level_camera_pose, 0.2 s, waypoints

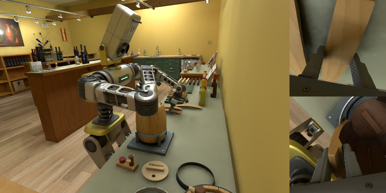R -25 342 890, -13 98 18, 59 22 -77, 21. L 184 530 1234, -37 91 16, -40 0 -92, 44. Base. Camera 554, -2 31 95, 100 5 0
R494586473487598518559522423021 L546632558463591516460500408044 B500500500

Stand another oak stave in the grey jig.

R494586473487597518559522423036 L546631559463591516460500408004
